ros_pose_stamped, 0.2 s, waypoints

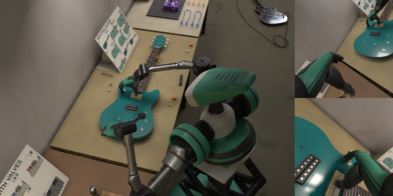R 663 67 67, -3 -2 -100, 87 49 -3, 71, tips 15 4 124, 23 90 126, 6 90 125, -10 40 66, -21 39 59. L 336 416 259, 0 0 -100, -100 0 0, 96, tips 15 12 123, 21 -106 124, 4 -106 125, -13 -107 122, -28 -104 102. Base. Camera -354 846 1400, 50 -46 -74, -70 -72 -3
right_pose: {position: {x: 0.6633, y: 0.0670, z: 0.0667}, orientation: {x: -0.503, y: -0.864, z: 0.015, w: 0.007}}
right_gripper: {position: 0.0708}
right_thumb: {thumb_x: 0.0151, thumb_y: 0.0039, thumb_z: 0.1241}
right_index: {index_x: 0.0233, index_y: 0.0896, index_z: 0.1256}
right_middle: {middle_x: 0.0063, middle_y: 0.0898, middle_z: 0.1254}
right_ring: {ring_x: -0.0099, ring_y: 0.0400, ring_z: 0.0659}
right_little: {little_x: -0.0215, little_y: 0.0395, little_z: 0.0592}
left_pose: {position: {x: 0.3357, y: 0.4156, z: 0.2588}, orientation: {x: 0.707, y: -0.707, z: 0.000, w: 0.000}}
left_gripper: {position: 0.0960}
left_thumb: {thumb_x: 0.0150, thumb_y: 0.0120, thumb_z: 0.1231}
left_index: {index_x: 0.0211, index_y: -0.1057, index_z: 0.1242}
left_middle: {middle_x: 0.0040, middle_y: -0.1062, middle_z: 0.1253}
left_ring: {ring_x: -0.0125, ring_y: -0.1069, ring_z: 0.1215}
left_little: {little_x: -0.0282, little_y: -0.1044, little_z: 0.1022}
base: {forward: 0.0000, left: 0.0000, turn_left: 0.000}

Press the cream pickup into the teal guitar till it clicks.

right_pose: {position: {x: 0.6629, y: 0.0663, z: 0.0553}, orientation: {x: -0.502, y: -0.865, z: 0.014, w: 0.005}}
right_gripper: {position: 0.0704}
right_thumb: {thumb_x: 0.0151, thumb_y: 0.0039, thumb_z: 0.1242}
right_index: {index_x: 0.0233, index_y: 0.0893, index_z: 0.1256}
right_middle: {middle_x: 0.0063, middle_y: 0.0901, middle_z: 0.1251}
right_ring: {ring_x: -0.0100, ring_y: 0.0400, ring_z: 0.0660}
right_little: {little_x: -0.0211, little_y: 0.0394, little_z: 0.0586}
left_pose: {position: {x: 0.3368, y: 0.4154, z: 0.2585}, orientation: {x: 0.707, y: -0.707, z: 0.000, w: 0.000}}
